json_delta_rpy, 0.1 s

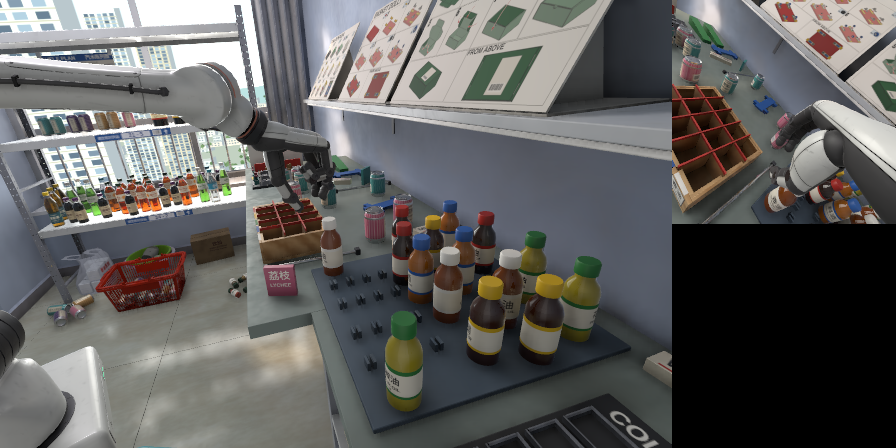R 655 -90 1003, 22 2 -98, 97 8 22, 40, tips 21 36 177, 34 97 178, 8 97 178, -14 57 94, -31 55 85. Base. Camera 291 -667 1219, 55 74 -39, 78 -63 -8

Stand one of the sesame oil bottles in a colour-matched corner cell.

{"arm": {"position": {"x": -0.7, "y": -5.7, "z": 1.4}, "rotation": {"roll": 0.0, "pitch": -0.1, "yaw": -3.9}}}
